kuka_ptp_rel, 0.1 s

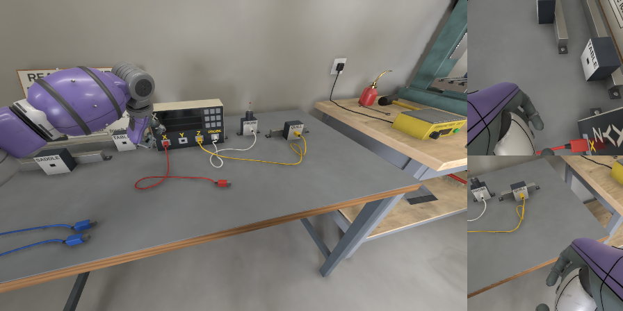R joints 141 77 -72 106 -70 95 -116, 439 -281 253, -25 56 -79, 88 -21 -43, 15, tips 17 26 107, 17 68 108, 6 44 75, -10 40 66. L joints 122 51 -77 77 67 -96 164, 651 371 95, 63 -17 -76, 51 -65 56, 16, tips 17 -26 107, 17 -69 108, 7 -43 74, -10 -40 66. Torso joints 303. Base. Camera 205 16 381, 80 15 -58, 19 -98 0

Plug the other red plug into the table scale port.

R: PTP_REL {A1 0.09, A2 -0.05, A3 0.05, A4 -0.05, A5 0.03, A6 0.10, A7 0.03}
L: PTP_REL {A1 1.24, A2 0.71, A3 -1.05, A4 1.51, A5 1.02, A6 -0.40, A7 0.91}
L: GRIP(15.4)
